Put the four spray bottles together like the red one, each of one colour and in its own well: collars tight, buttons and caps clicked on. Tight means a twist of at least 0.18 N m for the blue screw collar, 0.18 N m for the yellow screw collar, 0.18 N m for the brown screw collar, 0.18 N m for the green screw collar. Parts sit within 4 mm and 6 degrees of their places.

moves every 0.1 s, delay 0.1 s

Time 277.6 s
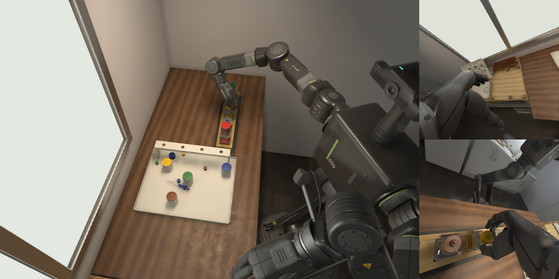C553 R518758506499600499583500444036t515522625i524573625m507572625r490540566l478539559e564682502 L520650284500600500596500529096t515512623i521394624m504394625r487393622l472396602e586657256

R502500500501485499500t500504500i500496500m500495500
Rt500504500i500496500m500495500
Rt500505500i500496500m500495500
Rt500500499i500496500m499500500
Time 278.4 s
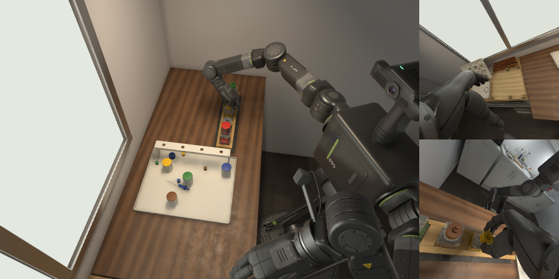C553 R518758506500600500590500456027t515524625i524565625m506567625r490540566l478539559e563682502 L520650285500600500596500529096t515512623i521394624m504394625r487393622l472396602e586657257

R500499499500523500500t501509498i499499499m500496499
R501499499500544501500t501509498i499497499m500496499r500500497l501500497
R501499500500556501500t501509498i499495499m500494498r500500497l500500498
R501499500500558500500t501511498l500500498
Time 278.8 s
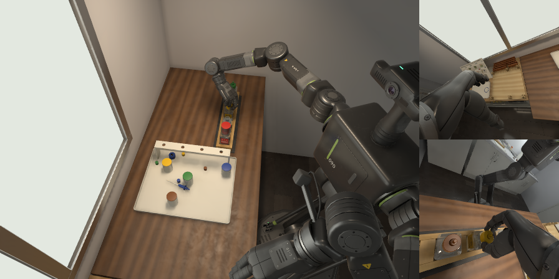C553 R518758506500600500556500417025t515526624i524566625m506567625r490540562l479539556e569683504 L520650284501600500596500529096t515512623i521394624m504394625r487393622l472396602e586657257

R501499500500559500500t501512497i499494498m500493497r500500497l500500498e545506514 Le500500500
R501499499500558501500t502514496i499493498m500492497r500500497l500501498
R501499499500558501500t502515496l500501498
R502499500500558500500r500501497l500501498
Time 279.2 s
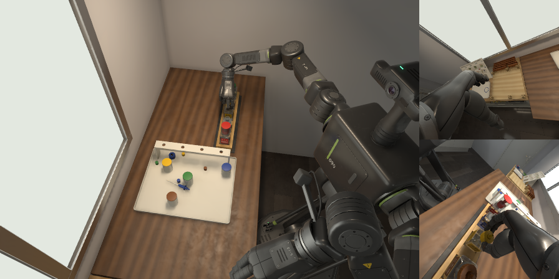C553 R518758506501600500476500403024t515527624i524565625m506567625r491540559l479540553e589686509 L520650285500600500596500529096t515512623i521394624m504394625r487393622l472396602e586657256

R501499499500558501500l500501498e556503502
R500499499500557501500t502511497i499495498m500494498
R500499499501549501500t500504499i500498499m500498499r500500501l500500501
R500499499501541501500t500499500i500501500m500501500
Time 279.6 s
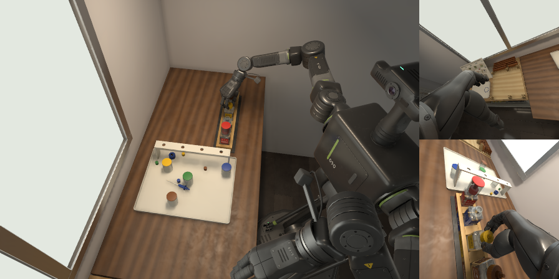C553 R519758506501600500414501448025t515526624i524565625m506567625r491541557l478541552e608683509 L521650285500600500596500529096t515512623i521394624m504394625r487393622l472396602e586657257

R500499499501535501500t500499500m500501500r500499501
R500499499500526501500t500499500i500502500m500502500
R499499498500513501500t500498500i500503500m500502500
R499499498500496500500t501495500i500507500m500506500r500500501l500499501
